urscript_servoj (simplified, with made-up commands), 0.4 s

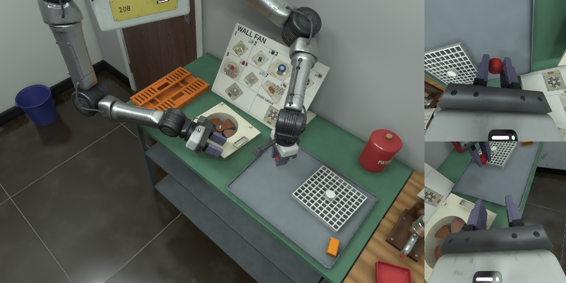R joints 9 6 -43 96 -160 31 -11, 465 93 145, 60 70 -37, 76 -65 0, 38. L joints 61 38 -88 75 71 -69 124, 567 267 114, 0 0 -100, -99 12 0, 25. Torso joints 557. Base. Camera 1043 -190 958, -58 26 -77, 40 92 0
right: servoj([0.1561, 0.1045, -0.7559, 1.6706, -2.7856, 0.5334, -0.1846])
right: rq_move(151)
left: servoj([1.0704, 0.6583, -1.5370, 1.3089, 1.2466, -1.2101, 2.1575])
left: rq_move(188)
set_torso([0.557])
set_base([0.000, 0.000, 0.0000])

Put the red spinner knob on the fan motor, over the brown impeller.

right: servoj([0.1574, 0.1059, -0.7555, 1.6708, -2.7845, 0.5328, -0.1849])
left: servoj([1.0709, 0.6564, -1.5366, 1.3068, 1.2461, -1.2093, 2.1575])
left: rq_move(204)
set_base([-0.106, -0.046, -0.0024])
